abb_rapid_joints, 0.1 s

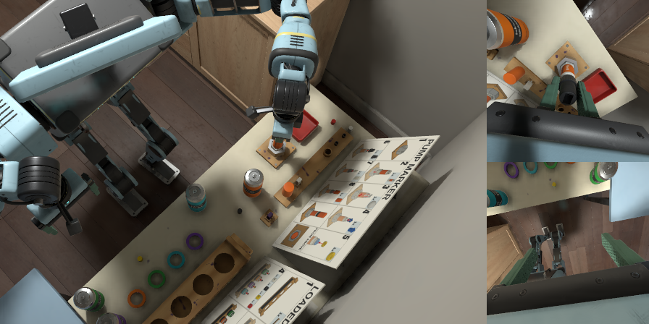R joints 24 131 36 124 139 -86 48, 332 -276 281, 0 0 -100, 0 -100 0, 110. L joints 132 46 -95 101 100 -92 -92, 514 236 124, 0 0 -100, -54 84 0, 29. Torso joints 384. Base. Camera 765 -255 1328, -21 28 -94, 74 67 3
T_ROB_R: MoveAbsJ [24.0,131.3,35.6,124.1,138.9,-86.4,47.8], vmax, fine, tool0;
T_ROB_R: g_MoveTo 110.0;
T_ROB_L: MoveAbsJ [132.4,46.1,-95.3,101.3,100.3,-92.5,-92.2], vmax, fine, tool0;
T_ROB_L: g_MoveTo 28.7;
Set_torso [384.2];
Set_base [0.0,0.0,0.0];

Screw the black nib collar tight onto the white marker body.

T_ROB_R: MoveAbsJ [24.2,131.4,35.7,123.9,139.1,-86.6,47.7], vmax, fine, tool0;
T_ROB_L: MoveAbsJ [132.1,46.3,-94.8,101.4,100.1,-92.8,-120.4], vmax, fine, tool0;
T_ROB_L: g_MoveTo 17.9;
Set_torso [382.8];
